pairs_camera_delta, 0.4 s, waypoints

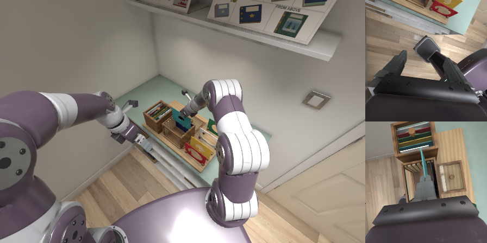R -2 -46 883, -42 24 87, 66 -58 48, 2. L -169 82 577, 26 57 78, 80 32 -50, 94. Base. Camera 1710, 0 -63 -77

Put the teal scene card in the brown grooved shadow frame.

R: position x=+2 y=+47 z=+54 rotation rx=+0.6 ry=-0.5 rz=+0.4 grip=-2 | L: position x=+0 y=+0 z=+1 rotation rx=+0.1 ry=+0.0 rz=+0.0 | base forward=+0 left=+0 turn_left=+0.0
